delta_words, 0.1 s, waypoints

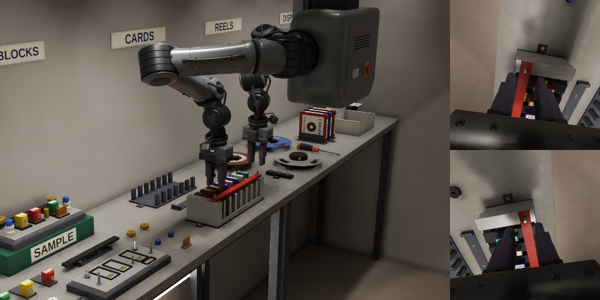R 119 631 2043, -1 100 0, 86 1 -51, 31. L -19 631 1811, 0 100 1, -86 0 51, 31. Base. Camera 1626, 0 28 96, 100 -1 0

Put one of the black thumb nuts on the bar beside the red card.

R right 1 up 1 away 1 tipright 1 L up 2 tipnear 1 B500500500
